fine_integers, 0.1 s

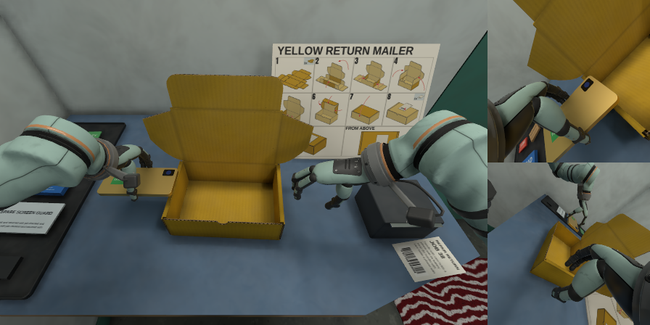R 427 -130 929, 4 13 -99, 34 93 14, 45, tips 12 11 104, 17 68 106, 4 68 105. L 487 217 910, -1 1 -100, -100 4 1, 65, tips 12 1 106, 18 -77 106, 3 -77 105. Base. Head 0 35. Camera 196 1 1285, 67 0 -74, 0 -100 0
42735,-12971,92872,5458,30673,2156,4511,1227,1061,10446,1722,6822,10550,385,6842,10500,48725,21652,90954,-21744,22672,121,6516,1208,89,10555,1781,-7665,10570,341,-7708,10549,0,0,0,16,6122

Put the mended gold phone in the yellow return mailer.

42701,-12996,92886,5454,30669,2190,4461,1240,1146,10456,1723,6859,10524,388,6836,10504,49161,16562,91090,-21624,22724,38,5020,1202,-1801,10660,1696,-6327,10562,349,-6988,10505,14,-7,-2,13,6123
